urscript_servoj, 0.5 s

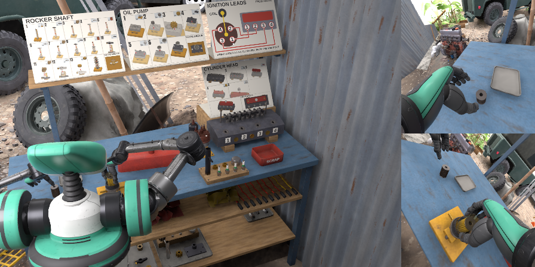R joints 129 45 -123 118 83 -40 36, 484 -63 105, 0 0 -100, 76 65 0, 47, tips 16 16 124, 23 77 126, 4 79 125, -13 72 121, -28 73 109. L joints 78 67 -72 132 39 -90 125, 505 228 109, 37 -27 -89, -59 -81 0, 63, tips 15 -8 125, 21 -86 126, 4 -85 125, -13 -86 122, -27 -87 110. Torso joints 227. Base. Camera -976 -265 1186, 85 -13 -51, -15 -99 0
servoj([2.2526, 0.7915, -2.1435, 2.0536, 1.4537, -0.6907, 0.6278]) # right
rq_move(131) # right
set_thumb([0.016, 0.016, 0.124]) # right
set_index([0.023, 0.077, 0.126]) # right
set_middle([0.004, 0.079, 0.125]) # right
set_ring([-0.013, 0.072, 0.121]) # right
set_little([-0.028, 0.073, 0.109]) # right
servoj([1.3626, 1.1770, -1.2642, 2.2972, 0.6765, -1.5688, 2.1738]) # left
rq_move(88) # left
set_thumb([0.015, -0.008, 0.125]) # left
set_index([0.021, -0.086, 0.126]) # left
set_middle([0.004, -0.085, 0.125]) # left
set_ring([-0.013, -0.086, 0.122]) # left
set_little([-0.027, -0.087, 0.110]) # left
set_torso([0.227])
set_base([0.000, 0.000, 0.0000])

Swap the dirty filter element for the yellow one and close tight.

servoj([2.1922, 0.5506, -2.0269, 2.0482, 1.1917, -1.3035, 1.7903]) # right
rq_move(170) # right
set_thumb([0.018, 0.053, 0.112]) # right
set_index([0.021, 0.054, 0.120]) # right
set_middle([0.004, 0.066, 0.122]) # right
servoj([1.3600, 1.1749, -1.2673, 2.2950, 0.6732, -1.5670, 2.1752]) # left
rq_move(87) # left
set_thumb([0.015, -0.008, 0.124]) # left
set_index([0.021, -0.085, 0.126]) # left
set_ring([-0.012, -0.086, 0.122]) # left
set_little([-0.028, -0.091, 0.108]) # left
set_torso([0.228])
